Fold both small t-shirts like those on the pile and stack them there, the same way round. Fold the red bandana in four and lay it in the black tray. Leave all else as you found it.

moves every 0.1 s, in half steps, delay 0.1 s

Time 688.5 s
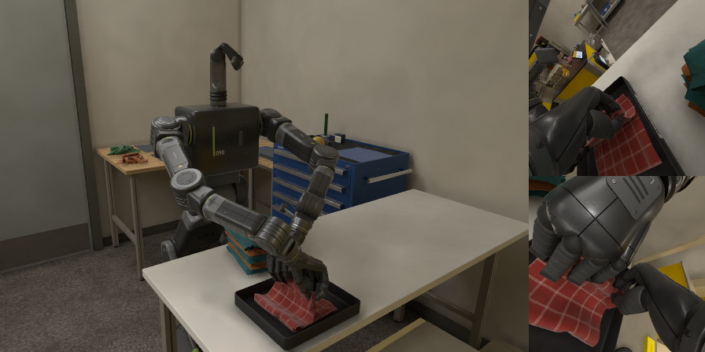C517 R531648481514597481581500559000t516546622i521558626m504555624r488552622l472554609e446586519 L513648505505600493581500559000t517453620i522440625m505441624r488445622l472443609e553584593

R511512512 L512512514
R511512512 L512512514
R511510512 L511512512e506502506
R510510513 L509510511
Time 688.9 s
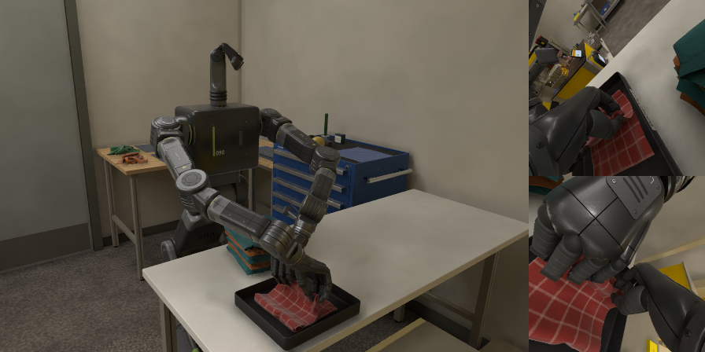C517 R534651482514597481581500559000t516546622i521558626m504555624r488552622l472554609e450587521 L515651507505600493581500559000t517453620i522440625m505441624r488445622l472443609e554585595

R509508511 L509508511
R508506509 L508508509
R504502507 L506504506
hold
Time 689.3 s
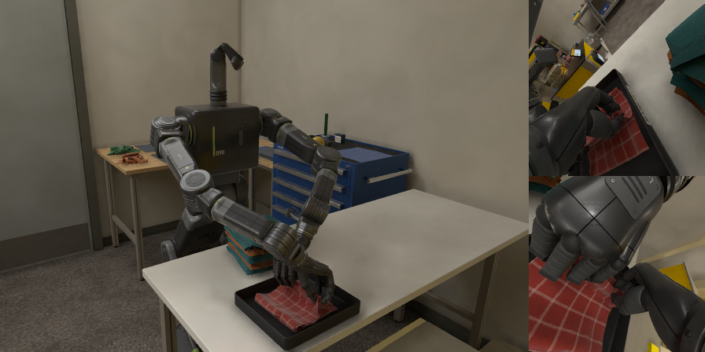C517 R535653484514597481581500559000t516546622i521558626m504555624r488552622l472554609e452588522 L517653508505600493581500559000t517453620i522440625m505441624r488445622l472443609e555586596

hold
hold
R500500504 L500500504
R503504505 L504504507
R505506509 L507506508
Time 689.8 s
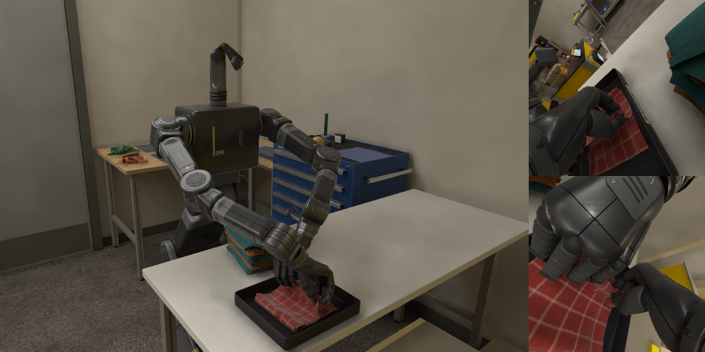C517 R536654484514597481581500559000t516546622i521558626m504555624r488552622l472554609e452588522 L517654509505600493581500559000t517453620i522440625m505441624r488445622l472443609e555586596

R505508509 L508506509
R505508509 L508508509
R505508509 L508510509
R505508509 L508508509
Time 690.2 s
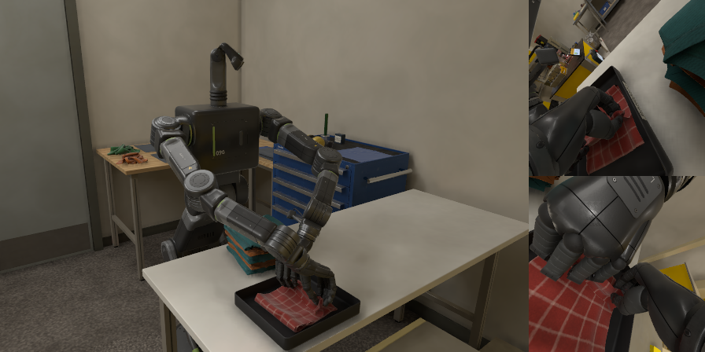C517 R537656485514597481581500559000t516546622i521558626m504555624r488552622l472554609e454589524 L519656510505600493581500559000t517453620i522440625m505441624r488445622l472443609e556587598

R505508509 L508508509
R504506507 L507506508
R504504507 L504506507
hold
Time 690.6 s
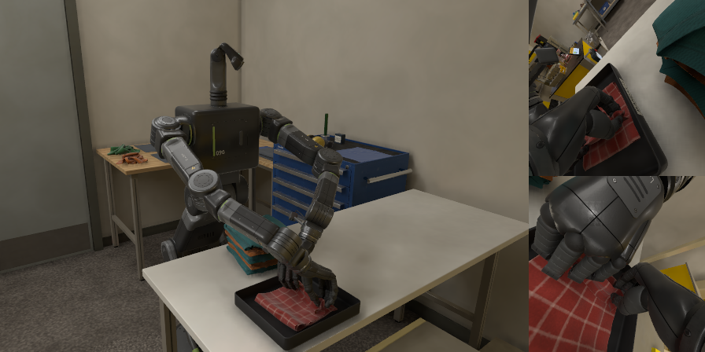C517 R538658486514597481581500559000t516546622i521558626m504555624r488552622l472554609e457589526 L520658511505600493581500559000t517453620i522440625m505441624r488445622l472443609e557588599

hold
hold
R499496503
R500496504t501510496i500489496m500498500r500502500l500501500
R503496505t499498500i500496498m500502500r500505500l500505500 Lt500493497i499511497m500503499r500499500l500499500
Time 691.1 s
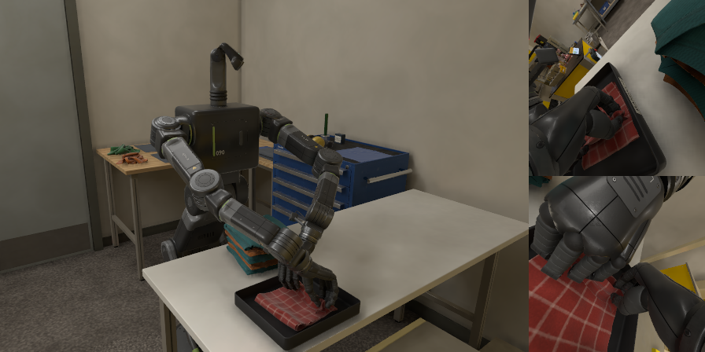C517 R539658486514597481581500559000t517545622i521558626m504555624r488552622l472555609e458589526 L520658511505600493581500559000t517453620i522440625m505441624r488445622l472443609e557588599

R504496507t499490502i500501499m500504501r500507500l500505500 Lt499505502i499504499m499500501r500496500l500495500
R505496509t498485503i500504500m500508501r500509500l500506500 L502496503t498513504i499499500m499498501r500494500l500494500
R506498510i500504500m500505501r500505500l500505500 L503496505t499514503i499498500m500497501l500495500
R505498509t500491501i500506500m500506500r500506500l500507500 L505498504t499513502i500494501m500495501r500495500l500495500
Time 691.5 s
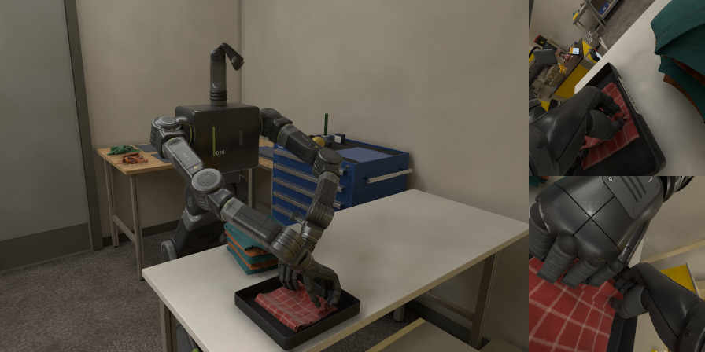C517 R540658487514597481581500559014t515532624i521561625m504562625r488562621l472562609e459589527 L521658512505600493581500559009t515464624i521440625m504440625r488439622l472437609e557588599

R505496509t500497500i500502500m500502500r500502500l500504500 L503498505t500505500i500498500m500498500r500498500l500498500
R504496507t500496500i500505500m500505500r500505500l500506500 L506498506t500505500i500496500m500496500r500496500l500496500
R505496509r500504500 L504498507
R506496510i500503500 L507498508r500497500
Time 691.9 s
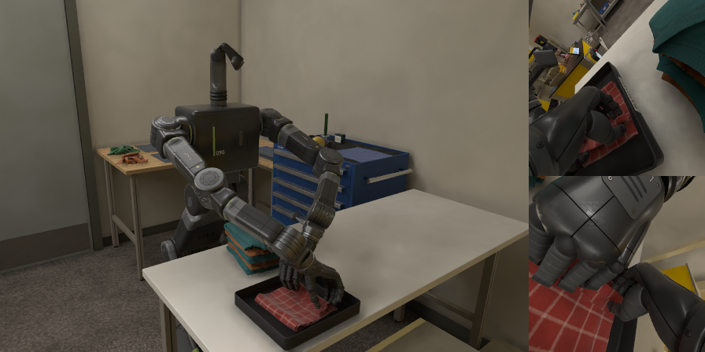C517 R541658488514597481581500559024t515527624i521566625m504567625r488567621l472569609e461588528 L522658512505600493581500559021t515471624i521435625m504435625r488435622l472433609e558588600

R507496512 L508498509
R509498511 L510498510
R510498513 L511498512
R511496515 L514496513
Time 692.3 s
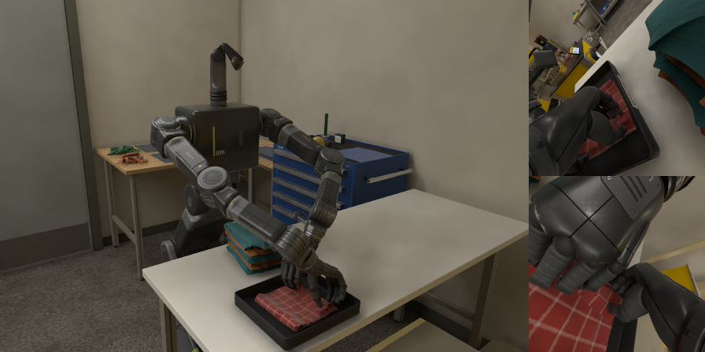C517 R544658490514597481581500559026t515527624i521567625m504567625r488568621l472569609e464587530 L524658514505600493581500559023t515472624i521435625m504434626r487433622l472432609e560588602

R511496515 L517496513
R513494515 L515496514
R516490516 L515496514
R513488515 L518494515
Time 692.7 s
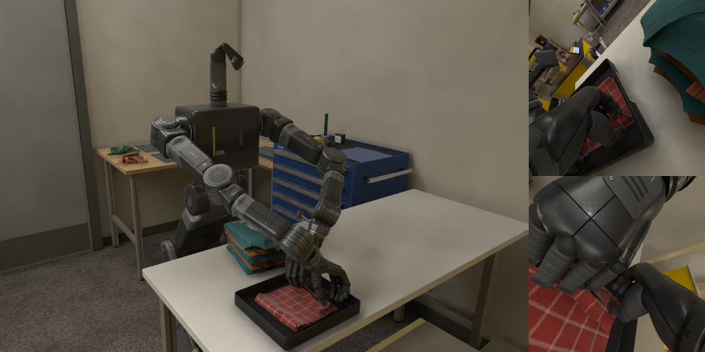C517 R547657492514597480581500559026t515527624i521567625m504567625r488568621l472569609e468586533 L527657516505600493581500559023t515472624i521435625m504434626r487433622l472432609e562588605

R512488514 L518490515e511490512
R510484513e495498496 L515488514e512488509
R510480513 L513484511
R506476510m500503501 L509480508
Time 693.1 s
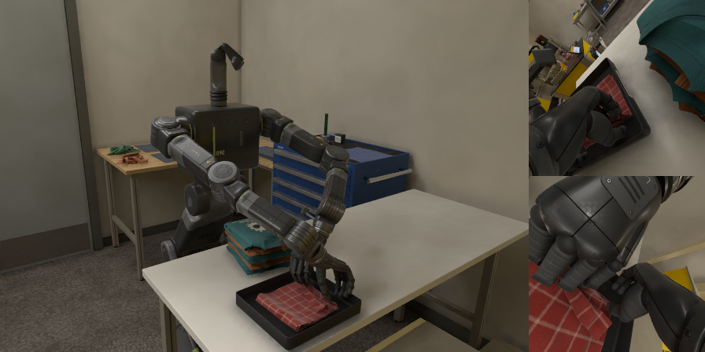C517 R550655494514597480581500559025t515527624i521567625m504566625r488568621l472569609e468585533 L531656519505600493581500559023t515472624i521435625m504434626r487433622l472432609e565586607

R506474510 L508476509
R501472506 L507472508
R500472507m500499500 L503470505
R500472504m500499500 L502470503
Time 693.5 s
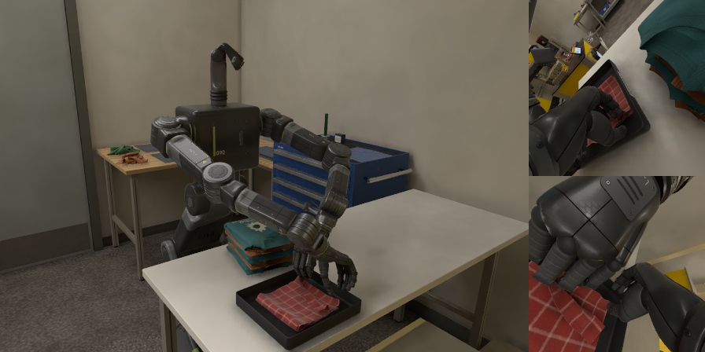C517 R551650496514597480581500559026t515526624i521567625m504568625r488568621l472569609e464585529 L532651520505600493581500559023t515472624i521435625m504434626r487433622l472432609e567584609

R500474504 L502472503
R500474504 L501474502
R499474505 L501474502
R499474505 L499474503
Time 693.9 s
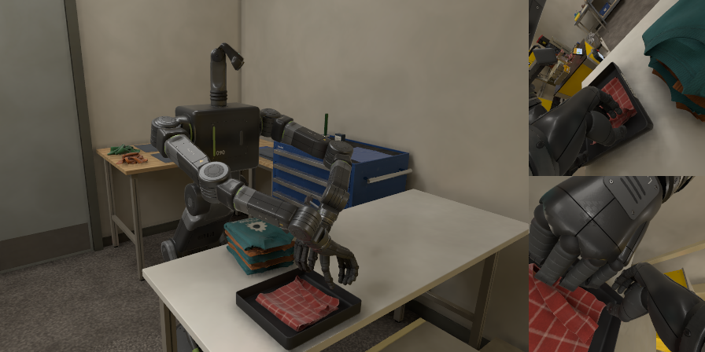C517 R552645496514597480581500559026t515526624i521567625m504567625r488568621l472569609e462583527 L533646520505600493581500559023t515472624i521435625m504434626r487433622l472432609e569582609

R498476504 L499476503
R499478503 L499478503
R499478503 L499476503
R498478504 L498478501
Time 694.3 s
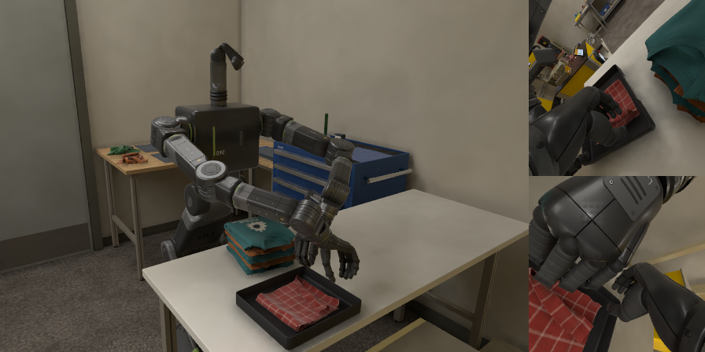C517 R552641496514597480581500559026t515526624i521567625m504567625r488568621l472569609e461582526 L533642521505600493581500559023t515472624i521435625m504434626r487433622l472432609e570580610

R498480504 L498478501
R497482502 L498482501
R498484501 L498484501e502488499
R498488501 L498490501
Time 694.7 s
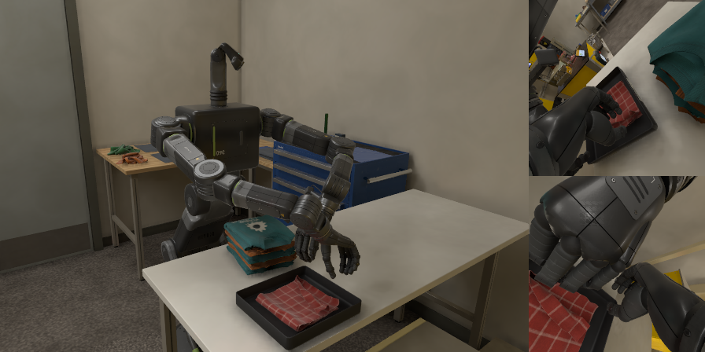C517 R552638496514597480581500559026t515526624i521567625m504567625r488568621l472569609e460581525 L533638521505600493581500559023t515472624i521435625m504434626r487433622l472432609e570578610

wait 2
L497498502
hold
R490492494t500497500i500503500m500503500r500502500l500503500 L498496501t500502500i500497500m500497500r500498500l501497500
R479480480 L501496502501500497500
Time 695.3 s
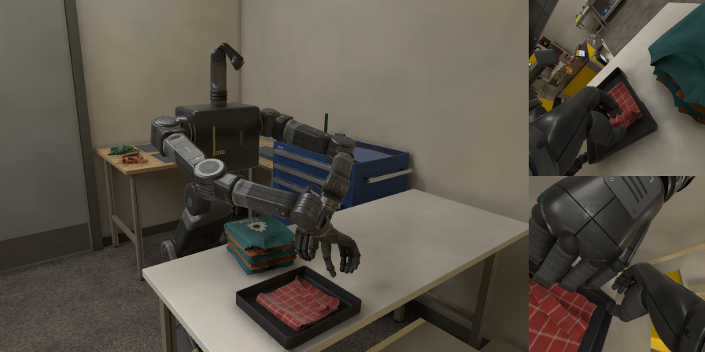C517 R552638496514597481581500559027t515526625i521568625m504568625r488568621l472570609e460580524 L533638521505600493581500559024t515473624i521434625m504434626r487433622l472431609e570577610

R469470467t500496500i500504500m500504500r500504500l500504500 L504494502501500495500t500504500i500496500m500496500r500496500l500495500
R466468464l500503500 L504494502500500493500i500497500l500497500
R464470465t500496500i500504500m500504500r500505500l500504500 L504494502500498493500t500505500i500496500m500496500r500495500l500496500
R461470469 L501494502501498495500r500497500
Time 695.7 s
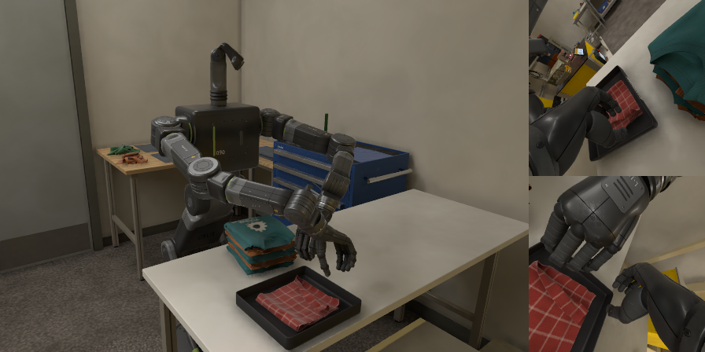C517 R546632489514597480581500559036t515522624i521572625m504572625r488573622l472575610e456578521 L535637521509599493581496559033t515477624i521429625m504429626r487428622l473427609e571575610

R460470470t500495500i500504500m500504500r500504500l500504500e469482478 L501494502501500495500t500505500i500496500m500496500r500496500l500496500
R456472475i500503500m500503500r500503500l500503500 L500496500501500495500i500497500m500497500l500497500
R453474479503504501500t501496500i500504500m500504500r500504500l500504500 L500496500500500493500t500504500i500496500m500496500r500496500l500496500
R450474481507510500500t501496500i500504500m500504500l500504500 L498496497500498493500t500503500i500497500m500497500l500497500
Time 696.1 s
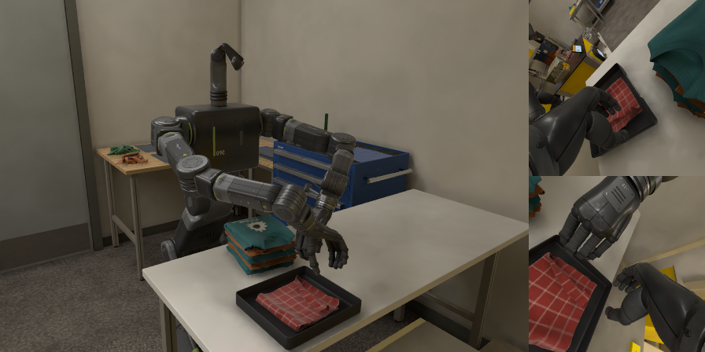C517 R538627483514597481581500559045t515517624i521577625m504577625r488578622l472579610e448575516 L535637521513599495580493559042t515482624i521425625m504425626r487424622l473422609e571574609

R447472480510514501500t500496500i500504500m500504500r500504500l500504500 L499496494499498491500t500504500i500496500m500496500r500496500l500496500
R442472480511514503500t500496500i500504500m500504500r500504500l500504500 L501496490499498491500t500504500i500497500m500496500r500497500l500496500
R440472479513514502500t500496500i500504500m500504500r500504500l500504500 L502496487501500490500t500504500i500496500m500496500r500496500l500496500
R439472478513514502500t500496500i500504500m500504500r500504500l500503500 L503498485501500490500t501504500i500496500m500497500r500496500l500497500
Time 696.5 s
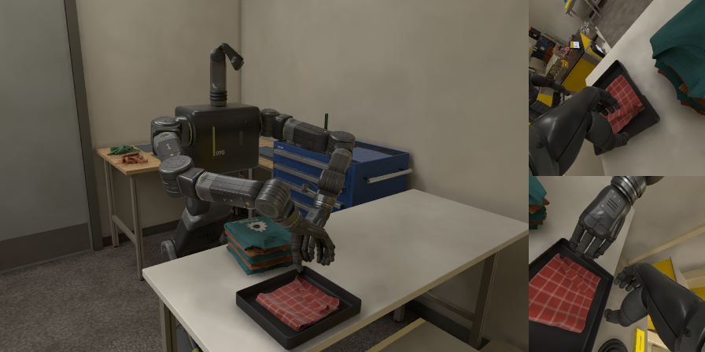C517 R527622479511598487586497550055t515512625i521582625m504582625r487582622l472585610e437575511 L536636519519598495579488560051t514486624i521420625m504420626r487420622l472417609e569572606

R437474479513514502500t500496500i500504500m500504500r500504500l500503500 L502498483501498490500t501504500i500496500m500496500r500496500l500497500
R440476479513514502500t500496500i500504500m500504500r500504500l500503500 L505496481500498488500t500504500i500496500r500496500l500497500
R440476479514516504500t500496500i500504500m500504500r500504500l500503499e456488491 L504496479500498488500t500504500i500496500m500496500r500496500l500496500
R440480479512516505500t500496500i500504500m500504500r500504500l501503499e458486492 L504496479499498491500t500504500i500497500m500496500r500497500l501499500
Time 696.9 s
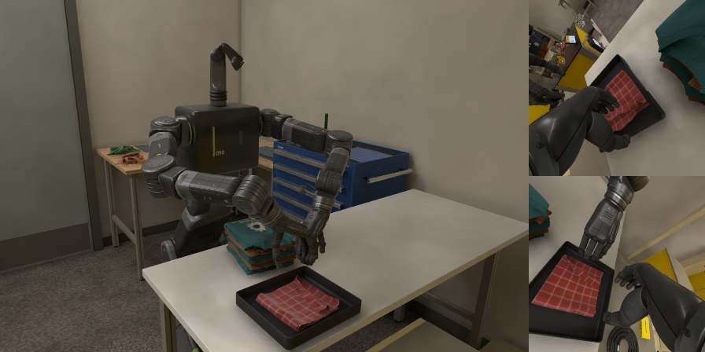C517 R515618475509599495591494541065t515507625i521587625m504587625r487587622l472589609e427573509 L537636514526596496577481561061t515491624i521415625m504416626r487415622l472412609e566570602

R442480480511514503500t500495500i500504500m500504500r500504500l500504499 L505498481499498491500t500504500i500496500m500496500r500496500l501499500
R446482482511514503500t500496500i500503500m500504500r500504500l500505498 L505498481499498491500t500504500m500497500l500497499
R450484485510514501500t500496500i500504500m500504500r500504500l500505498 L503500482501500490500t500504500i500496500m500496500r500496500l499495498
R451486487506514499500t500497500 L503500482499500491500t500503500i500497500r500497500
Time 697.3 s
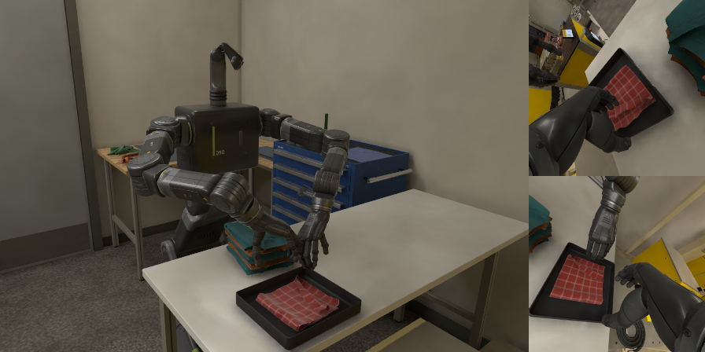C517 R504614471507600501595493531075t515502625i521592625m504592625r487593622l473591608e418572508 L538636510532595497575477561070t515496624i521411626m504411626r487410622l473410609e562570598

R453490490502514499500t500496500i500503500m500503500r500503500l499505498 L505500481499498491500t500504500i500496500m500496500r500496500l500495498
R453488495501514497500 L504502479500498493500i500497500m500497500
R454488496501514497500t500497500i500503500m500503500r500503500l499504498 L504504479500498493500t500504500i500496500m500496500r500496500l499493497
R452488497501514497500 L504508479499498494500t500503500i500497500l499495498
